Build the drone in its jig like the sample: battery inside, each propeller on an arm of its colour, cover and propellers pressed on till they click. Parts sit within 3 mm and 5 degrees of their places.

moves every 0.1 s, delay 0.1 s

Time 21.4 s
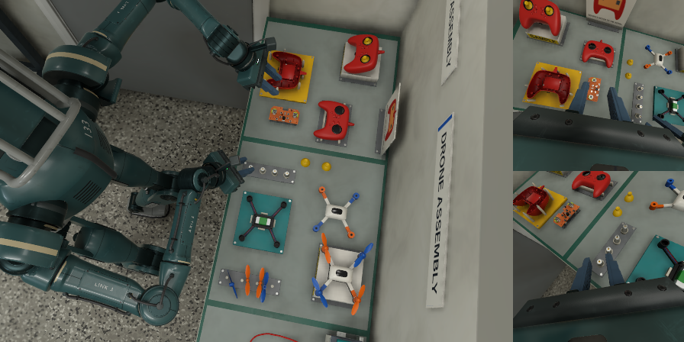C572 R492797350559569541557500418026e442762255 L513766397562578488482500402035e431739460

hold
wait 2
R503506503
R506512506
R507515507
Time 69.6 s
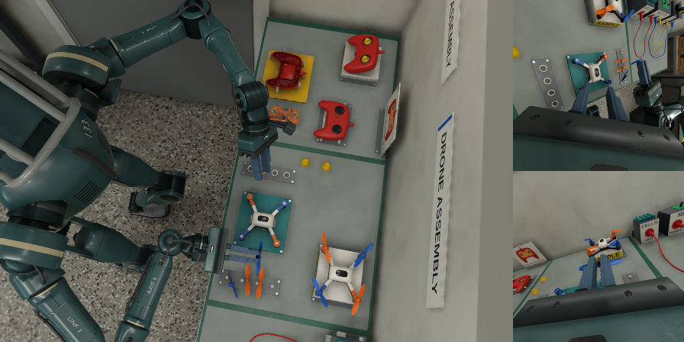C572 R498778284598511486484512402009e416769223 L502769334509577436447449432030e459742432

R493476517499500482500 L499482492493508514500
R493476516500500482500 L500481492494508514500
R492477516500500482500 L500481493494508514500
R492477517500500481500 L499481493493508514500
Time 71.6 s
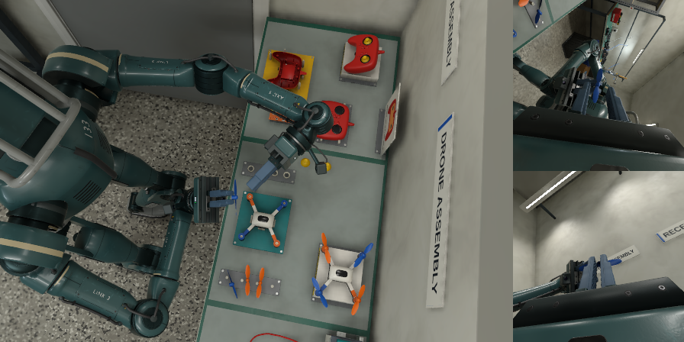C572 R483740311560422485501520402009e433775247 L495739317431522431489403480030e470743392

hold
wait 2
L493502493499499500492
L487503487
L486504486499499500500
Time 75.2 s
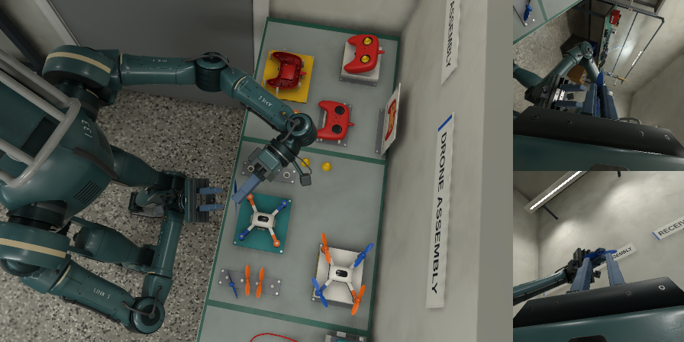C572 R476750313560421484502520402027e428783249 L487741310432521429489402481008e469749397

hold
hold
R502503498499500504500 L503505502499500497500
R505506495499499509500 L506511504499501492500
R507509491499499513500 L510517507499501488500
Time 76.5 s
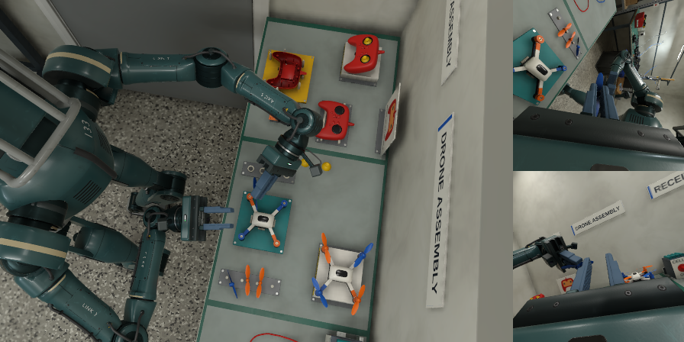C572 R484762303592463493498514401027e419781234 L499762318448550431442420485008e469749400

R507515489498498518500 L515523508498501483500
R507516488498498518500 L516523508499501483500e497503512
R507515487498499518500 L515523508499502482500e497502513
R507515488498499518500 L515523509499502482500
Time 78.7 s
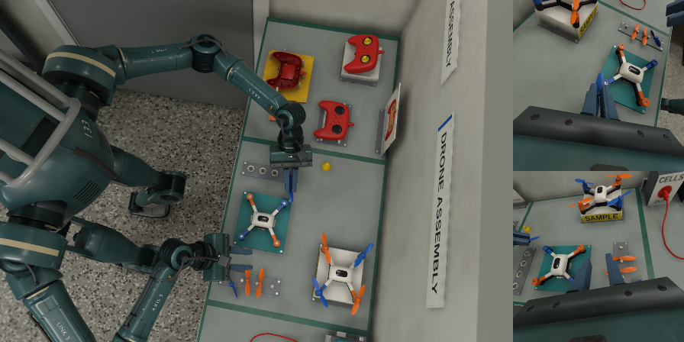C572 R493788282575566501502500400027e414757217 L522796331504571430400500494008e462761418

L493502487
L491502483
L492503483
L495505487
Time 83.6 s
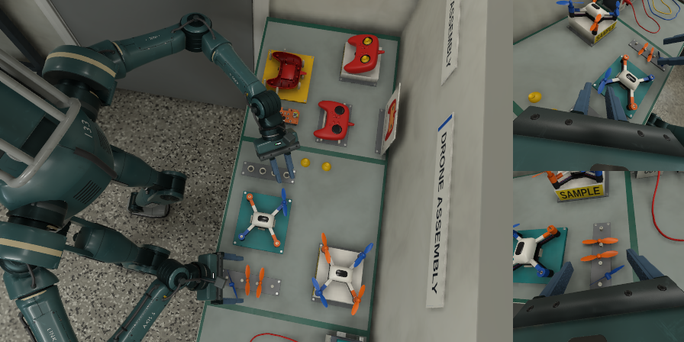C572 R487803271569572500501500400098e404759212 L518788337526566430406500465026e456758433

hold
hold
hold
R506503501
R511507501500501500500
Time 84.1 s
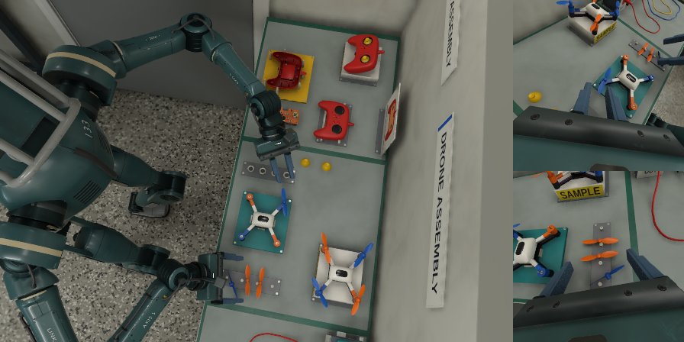C572 R487803271569572500501500400098e404759212 L518788337526567430406500465026e456758433

R513510501
R511510500500501500500
R507511500
R503511500
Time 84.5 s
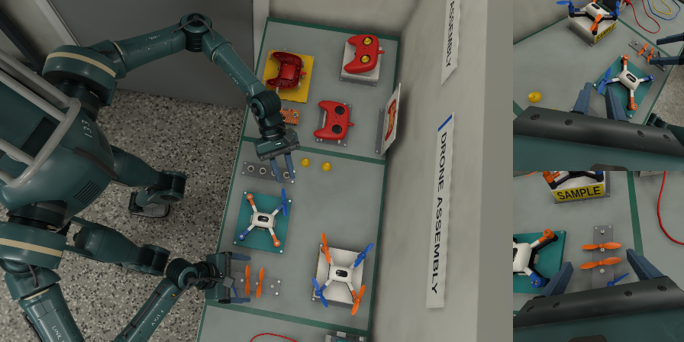C572 R492807272569572500499500400098e407761214 L518788337526567430406500465026e456758433

R500507500
hold
hold
hold
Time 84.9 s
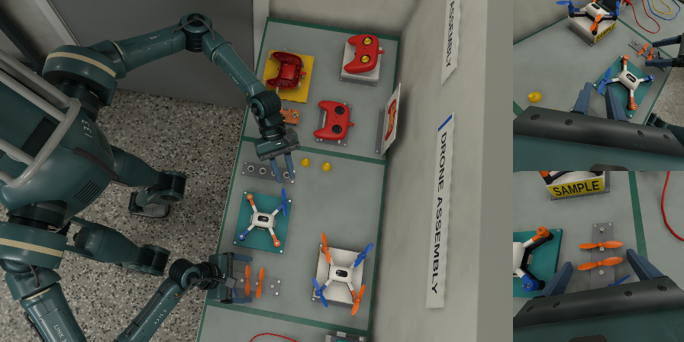C572 R493810272569572499499500400098e407762214 L518788337526567430406500465026e456758433

R500500500500500500480
hold
hold
hold
hold
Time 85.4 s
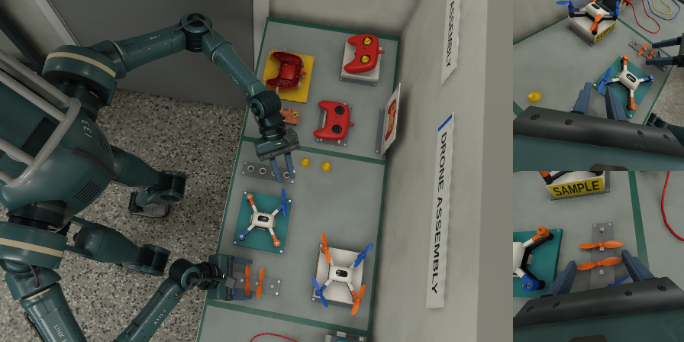C572 R493810272569572499499500400082e407762214 L518788337526567430406500465026e456758433

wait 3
R501490501e503492499
R503480503
R510479515500498500500
R518483529500496500500
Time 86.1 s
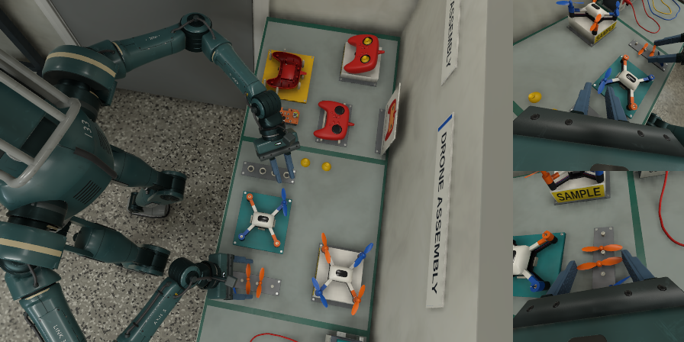C572 R493805272569572499499500400081e409760214 L518788337526567430406500465026e456758433

R522486534500496499500
R521487533500496499500
R516490526
R511493517501498500500
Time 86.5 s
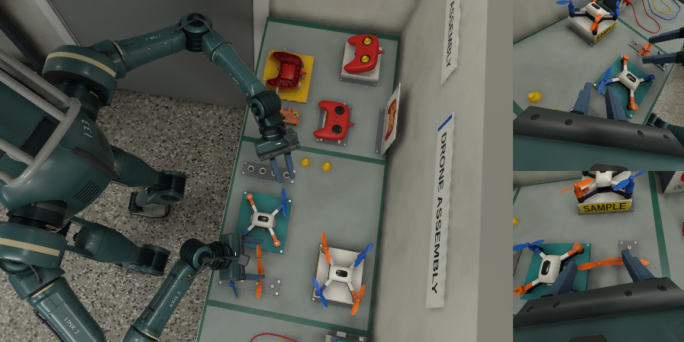C572 R502799286570572504505500400081e421759223 L518788337526567430406500465026e456758433

R505497508
R501499502
hold
hold
hold
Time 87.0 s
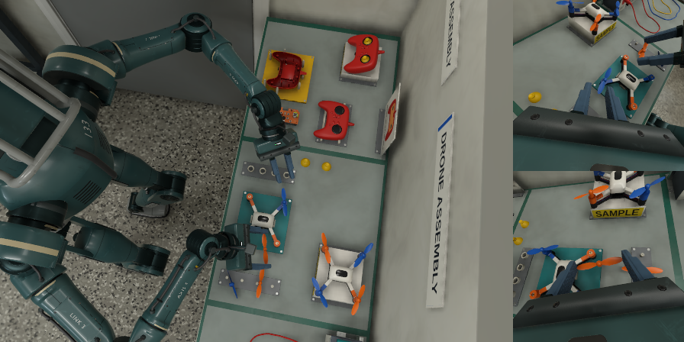C572 R504797291570572506507501400081e424759226 L518788337526567430406500465026e456758433

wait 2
R507501504
R513502508
R517502510499500499500
R517503510
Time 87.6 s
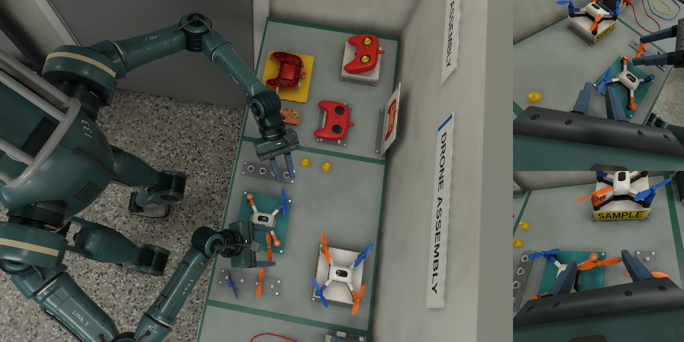C572 R508798293570572505507501400081e426759228 L518788337526567430406500465026e456758433

R512505508
R507507505
R503508502
R501508500
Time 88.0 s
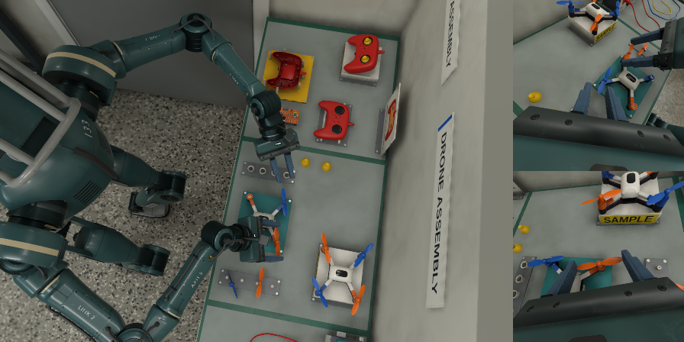C572 R513800296570571505507500400081e430761233 L518788337526567430406500465026e456758433

R500505500
hold
hold
R499502500500500500518
hold
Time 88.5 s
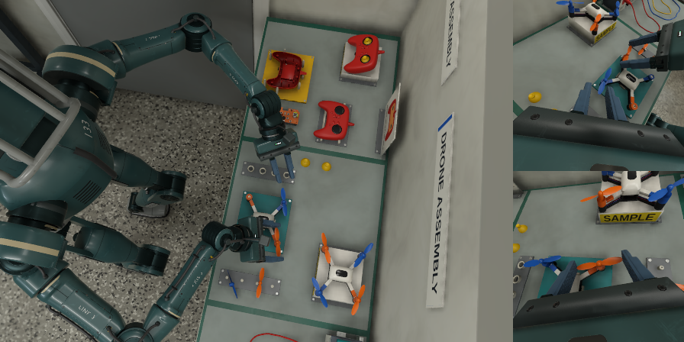C572 R513801296570571505507500400081e430762233 L518788337526567430406500465026e456758433

R500501500
hold
hold
hold
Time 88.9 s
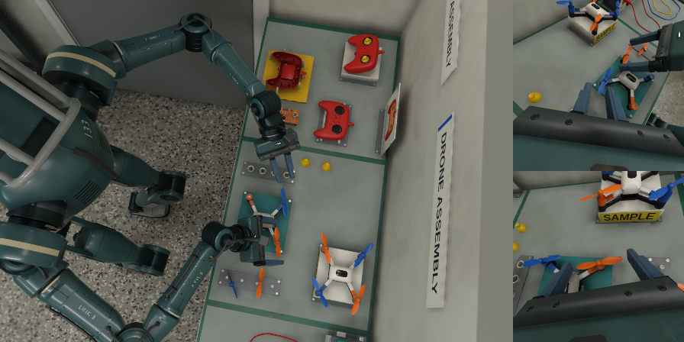C572 R513802296570571505507500400099e430762233 L518788337526567430406500465026e456758433

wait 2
R499491499
R497484496500501500500
R490486484500504500500
R482494473500508501500
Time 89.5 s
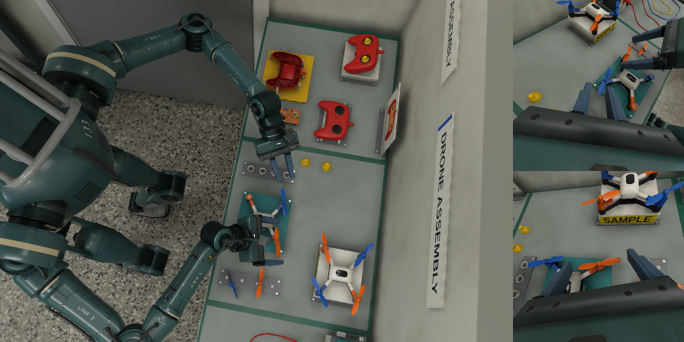C572 R512798295570571504506500400099e430760232 L518788337526567430406500465026e456758433

R477504466500510501500
R475511464500511501500
R477512466500511501500
R479511471500509501500
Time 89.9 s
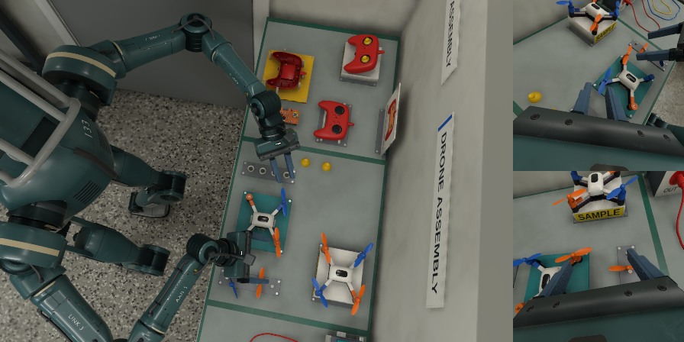C572 R503799281570572495492500400099e421760223 L518788337526566430406500465026e456758433

R484509478500506500500
R490506485499504500500
R496503493
R499501499500501501500
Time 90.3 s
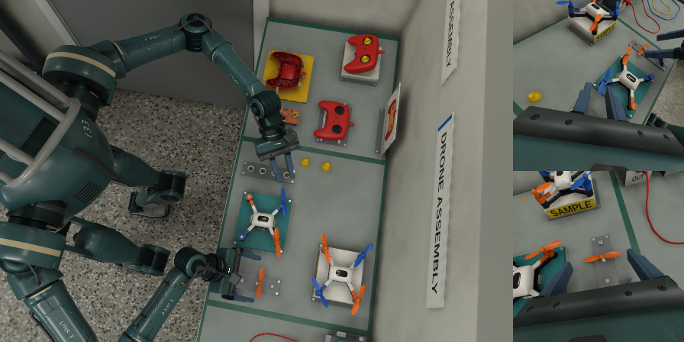C572 R496803271568572487482500402099e414761218 L518788337526567430406500465026e456758433

hold
hold
hold
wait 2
R506504499
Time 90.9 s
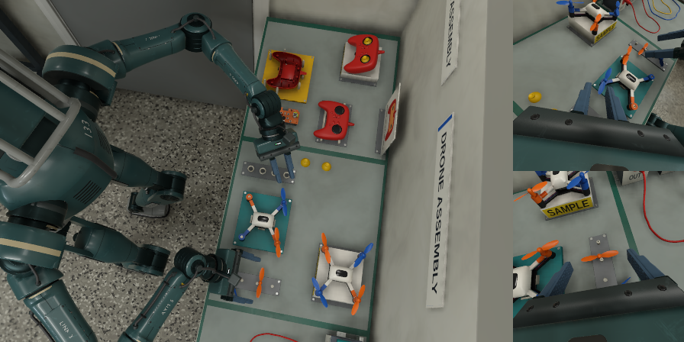C572 R496803271568572487481500402099e414761218 L518788337526567430406500465026e456758433

R511507498
R512509497
R511510498
R507511499
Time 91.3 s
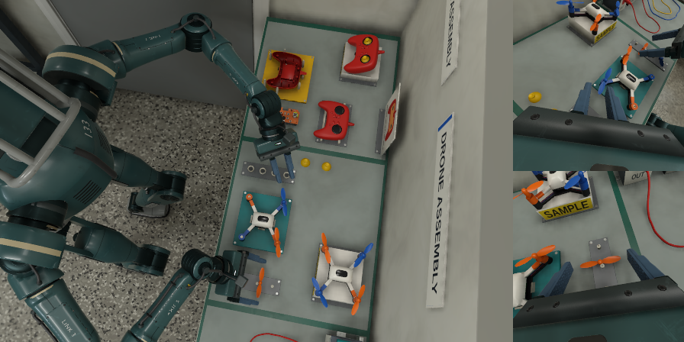C572 R500806270568572487481500402099e415762219 L518788337526567430406500465026e456758433

R502511499
R500507500
hold
hold
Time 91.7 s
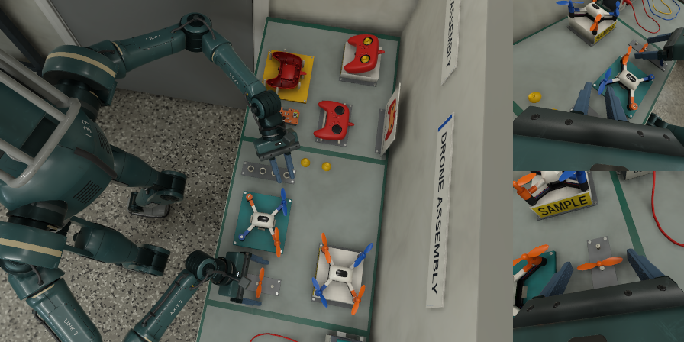C572 R501810270568572487481500402099e416764220 L518788337526567430406500465026e456758433

hold
R500500500500500500479
hold
hold
hold
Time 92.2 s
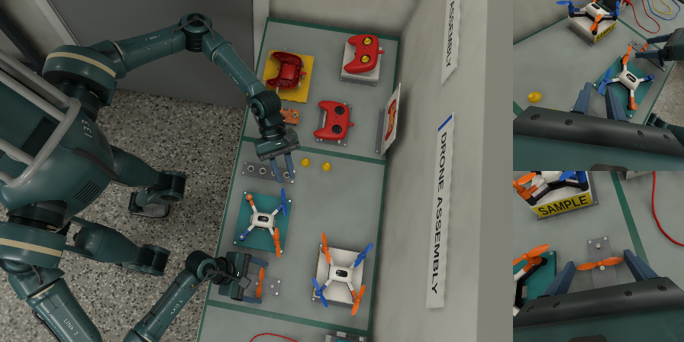C572 R501810270568572487481500402084e416764220 L518788337526567430406500465026e456758433

hold
hold
R500500500500500500496
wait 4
R500489501
R499480504500498500500
R497481515500492500500 L500500500
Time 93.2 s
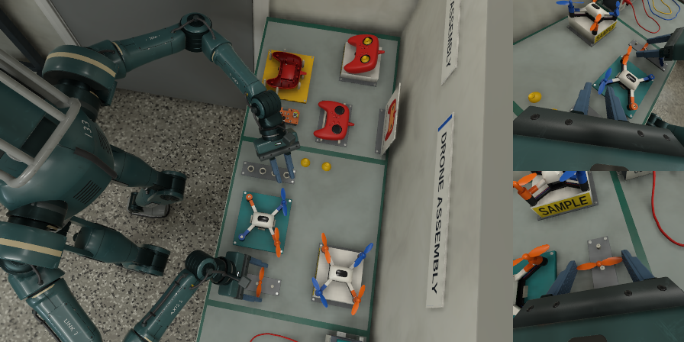C572 R501808270568572487481500402081e416763220 L519788337526567430406500465026e456758433

R494486527500486500500
R492490534501482500500
R491492536501481500500
R490493536501481500500
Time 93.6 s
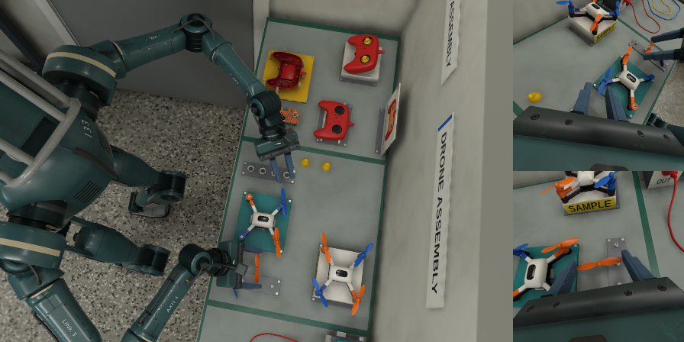C572 R499801280569572500500500400081e417760220 L519788337526567430406500465026e456758433

R491494535501481500500
R491495535501482500500
R490496535500482500500
R489496535500481500500
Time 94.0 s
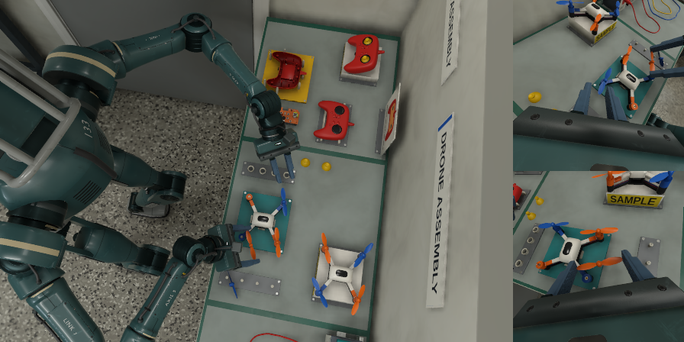C572 R494798296566572520528501404081e419759221 L518788337526567430406500465026e456758433

R489496535501481500500
R490497535501481500500
R489498536501482500500
R489499534500483500500
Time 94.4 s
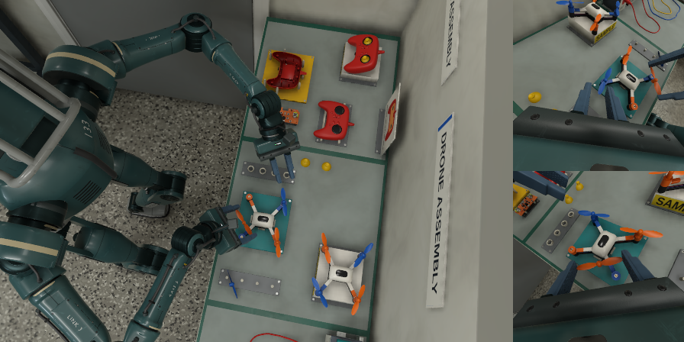C572 R489797312558572539555502416081e423758224 L518788337526567430406500465026e456758433

R490500530500484500500
R493501523501487500500
R495501515501491500500
R497501507
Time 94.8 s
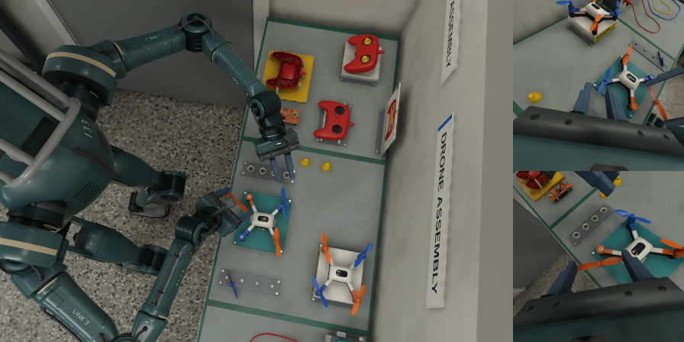C572 R485797325547572552573502432081e428757228 L519788337526567430406500465026e456758433

hold
hold
hold
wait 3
R507501502499500501500
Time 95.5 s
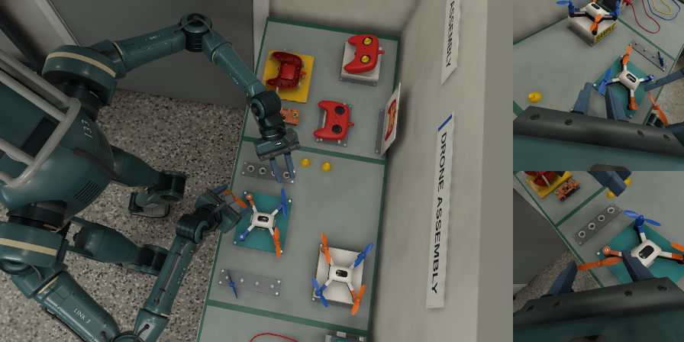C572 R484797327545571554575502434081e428757229 L519788337526567430406500465026e456758433

R514502505
R517502507499500501500
R518502506499500501500
R513504505
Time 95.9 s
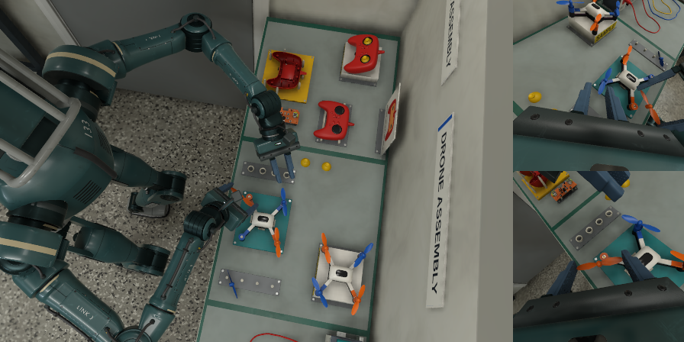C572 R489798328544573553575502434081e431756233 L519788337526567430406500465026e456758433

R507506503499500500500
R503508501
R501508500
R500505500
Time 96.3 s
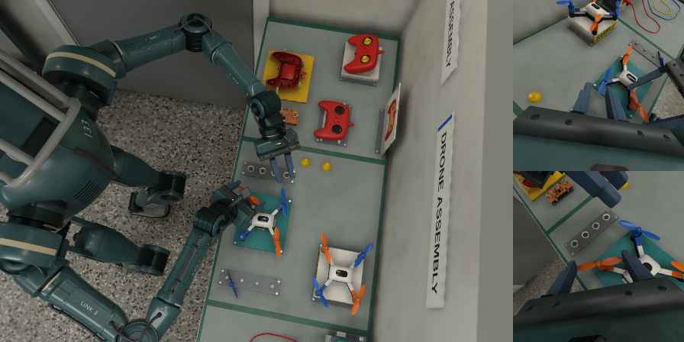C572 R493800330543574552575502434081e434757236 L518788337526567430406500465026e456758433

R500502500
hold
hold
R500500500500500500518
hold
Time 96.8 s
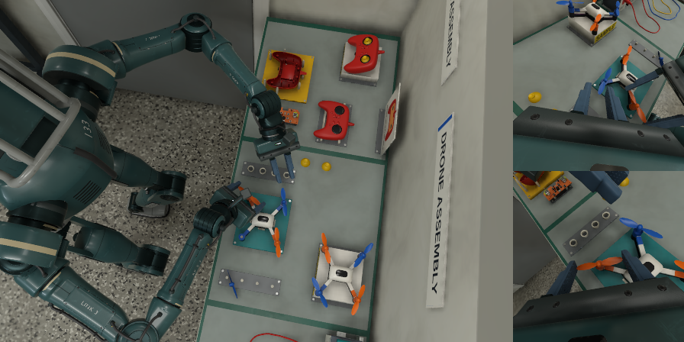C572 R493802330544574552575502434081e433758236 L518788337526567430406500465026e456758433

hold
hold
hold
hold
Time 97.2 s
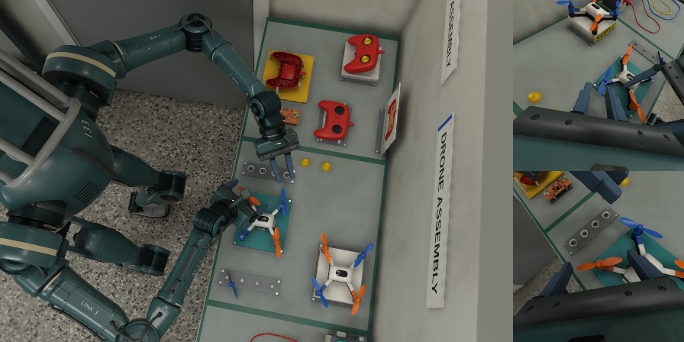C572 R493802330544574552575502434099e433758236 L518788337526567430406500465026e456758433

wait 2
R499491496500501500495
R497482489501502500500
R493485473501506500500
R488493457501510500500
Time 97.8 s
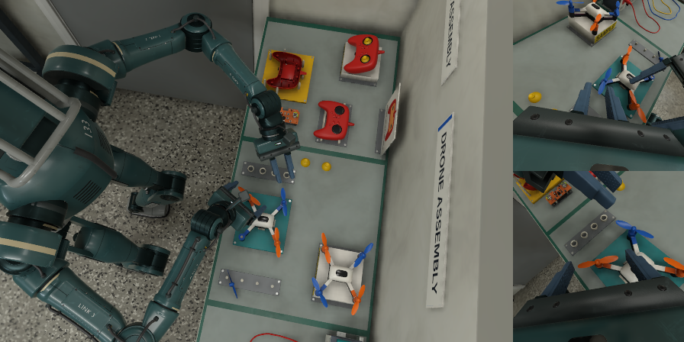C572 R492797326545573551573502432094e432756234 L519788337526566430406500465026e456758433

R486498450501512500500
R485502449501513500500
R485504448501512500500
R485505448501512500500
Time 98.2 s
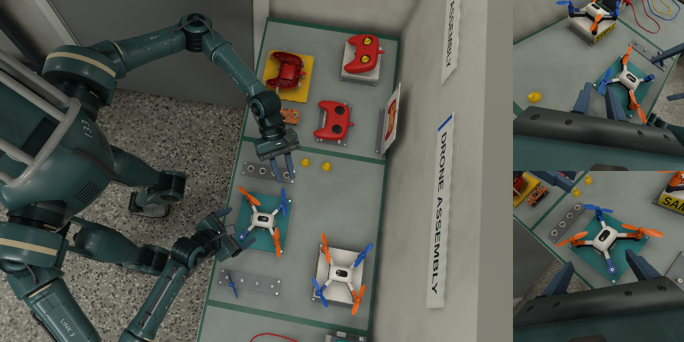C572 R486796304554572543559503420094e418755219 L519788337526566430406500465026e456758433

R485507448501512500500
R485508449501512500500
R486510451501512500500
R487512455501511499500
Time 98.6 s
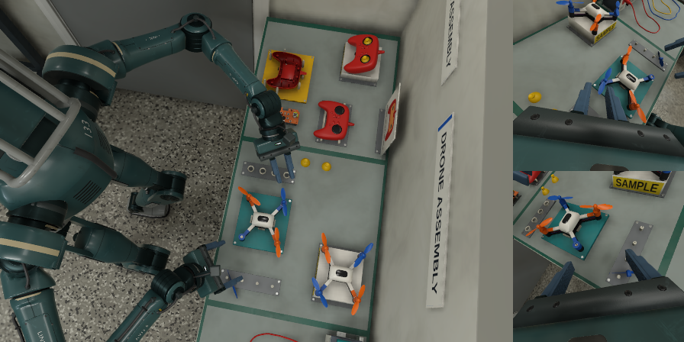C572 R480799281562571533543505410094e398753208 L518788337526566430406500465026e456758433

R490510466500508500500
R494507478500505500500
R497504489
hold
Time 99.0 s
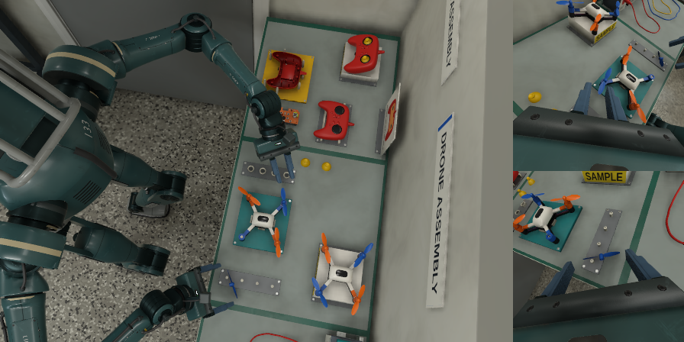C572 R476803267565571527533505406094e385751204 L519788337526567430406500465026e456758433

hold
hold
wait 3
R507504502
R513508505500499500500
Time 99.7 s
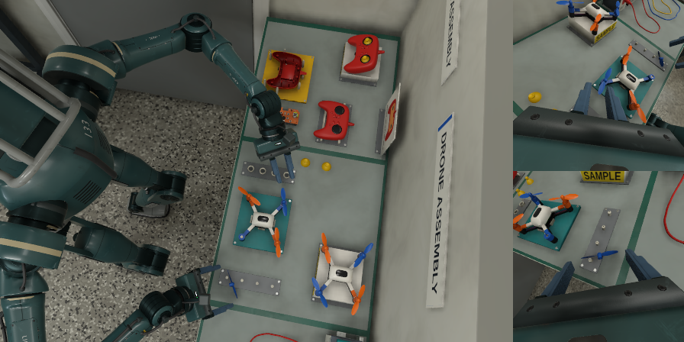C572 R476803267565571527533505406094e384751204 L518788337526567430406500465026e456758433

R514510506500498500500
R512511505500498500500
R507512502
R502511501
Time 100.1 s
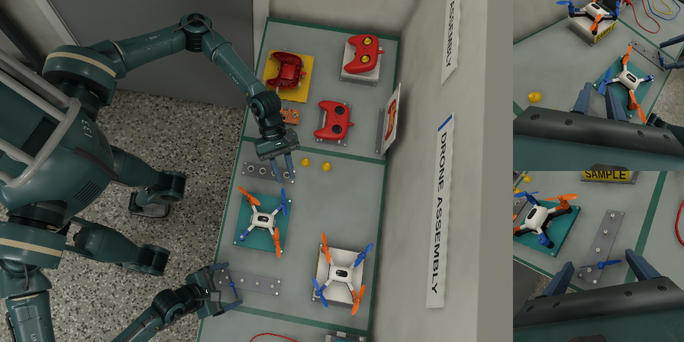C572 R482808270565571529536505407094e391754206 L518788337526567430406500465026e456758433

R500507500
hold
hold
R500500500500500501484
hold
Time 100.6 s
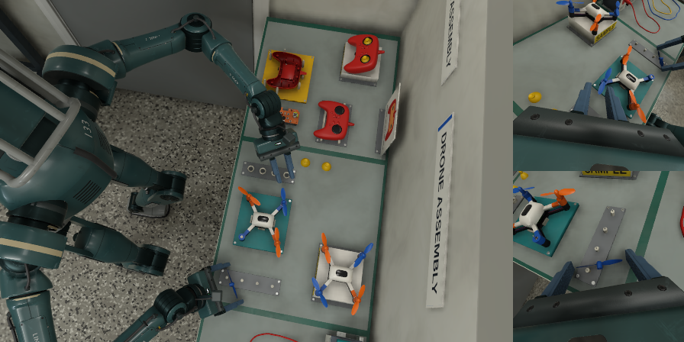C572 R482810270565571529536505407094e391755206 L518788337526567430406500465026e456758433

R500500500500500500500
hold
hold
hold
R501490501 L500494500499501504504
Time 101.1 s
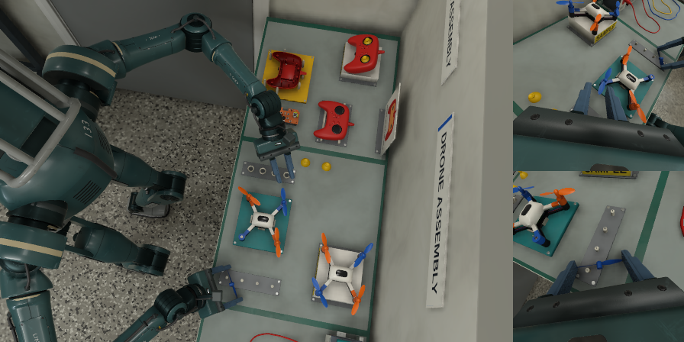C572 R482810270564571529536505407081e391755206 L518788337526567430406500465026e456758433

R502480503500500499500 L499488501499502508500
R506474515500502494500 L497481501498503511500
R509473528500504489500 L496476501497504514500
R511471535500504486500 L496473501496505516500
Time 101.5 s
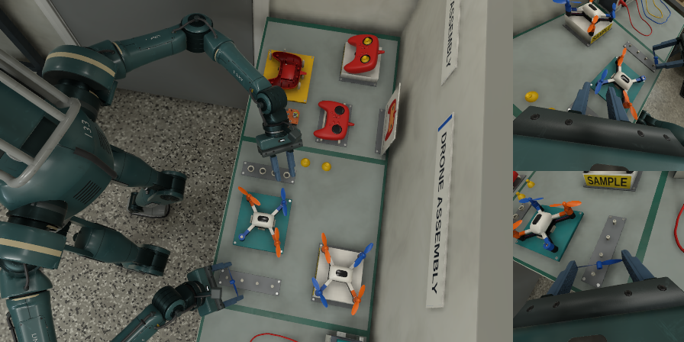C572 R483803273567568528535504406081e393754206 L518783338517567428406489468030e457756431

R512470537500504485500 L496472502496505517500
R513469538500505484500e532517518 L496471502496505517500
R513469539500506484500 L496471502496505517500
R512469539499505484500 L496471502496505517500
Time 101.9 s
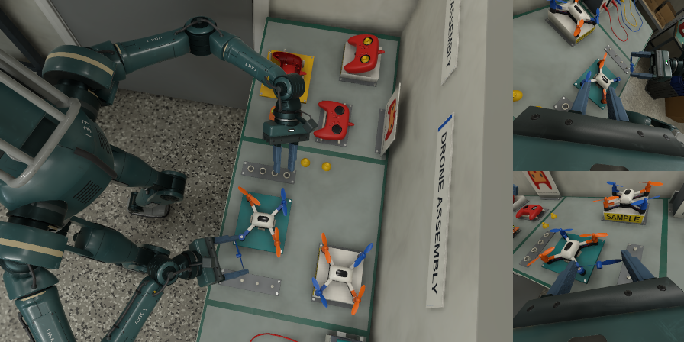C572 R488790289583552523528497404081e404761212 L516771338494564423410464477030e461752426

R511469539499505484500 L496470501496505516500
R511468539500505484500 L496470501496505516500
R511468539500505484500 L497470502496505517500
R511469538499505484500 L497471502497504516500
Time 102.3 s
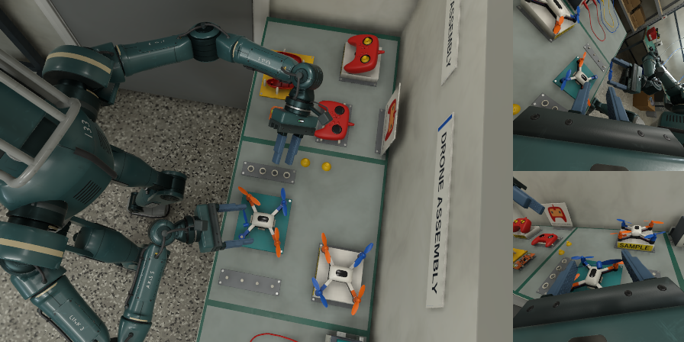C572 R493776306594530515519490402081e420769227 L514758339473554420421441487030e465748418

R511469538499505484500 L496476501497504514500
R509471536500504486500 L491489496498503510500
R508474532500504487500 L485502490499501505500
R506481524500503490500 L484507489499501503500
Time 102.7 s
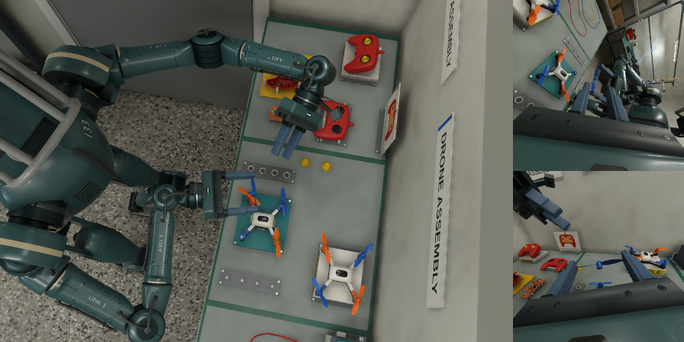C572 R498763323599507508509487401081e434772246 L512748339458543420434425495030e468744411

R504487517500502493500 L487506491499501502500
R502493508 L493504494
L498502499500500501500
L500500500
